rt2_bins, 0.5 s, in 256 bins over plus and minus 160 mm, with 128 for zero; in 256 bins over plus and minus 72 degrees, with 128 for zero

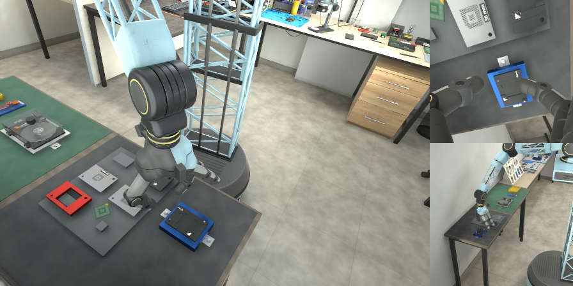R 739 183 84, 0 0 -100, -87 50 0, 49, tips 0 -38 166, 30 121 161, 0 34 169, -30 123 158. Camera 1052 370 572, -73 -21 -65, -36 93 11

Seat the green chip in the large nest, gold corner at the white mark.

0 144 83 130 128 128 60 165 128 118 127 128 131 126 128 144 129 128 133 124
